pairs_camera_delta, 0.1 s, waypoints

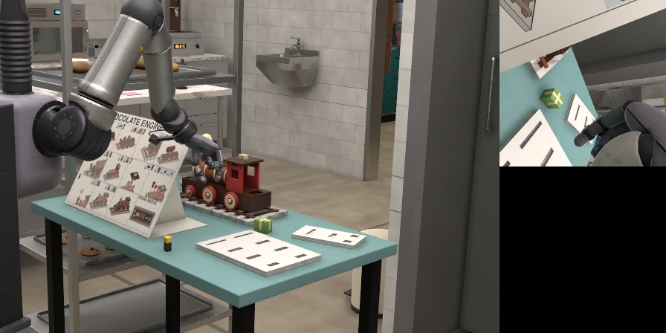R -97 28 1898, 21 97 -10, 80 -11 59, 16, tips 13 19 104, 13 60 105, 6 36 62, -8 34 56. Base. Camera 615, 2 -97 -22

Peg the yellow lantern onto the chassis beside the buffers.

position x=-72 y=+76 z=-48 rotation rx=-10.9 ry=+5.5 rz=-7.0 grip=-1 thumb thumb_x=+0 thumb_y=+0 thumb_z=+0 middle middle_x=+0 middle_y=+0 middle_z=-1 ring ring_x=+0 ring_y=+0 ring_z=-1 | base forward=+0 left=+0 turn_left=+0.0
